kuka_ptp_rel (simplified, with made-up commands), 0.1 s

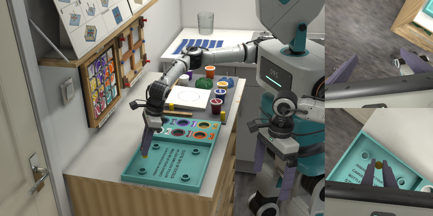R joints 92 13 -94 61 80 -78 57, 645 -93 73, 28 -4 -96, -14 -99 0, 21. L joints 141 75 -125 118 103 -94 40, 381 361 177, 10 0 -100, 0 -100 0, 128. Torso joints 399. Base. Camera 946 1145 953, -26 -84 -48, -94 33 -6

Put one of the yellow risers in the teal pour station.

R: PTP_REL {A1 -0.62, A2 -3.37, A3 0.34, A4 -4.95, A5 -0.03, A6 0.36, A7 -1.98}
R: GRIP(0.0)
